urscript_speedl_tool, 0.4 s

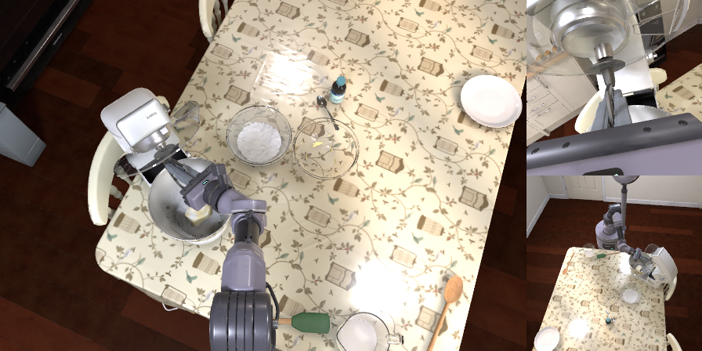R -226 1042 427, -75 34 57, 65 18 74, 5. Camera 1302, 0 93 36, 100 0 0

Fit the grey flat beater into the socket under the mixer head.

speedl(in_tool([-0.007, 0.001, -0.004, 0.00, 0.00, 0.00]), a=5)
rq_move(254)
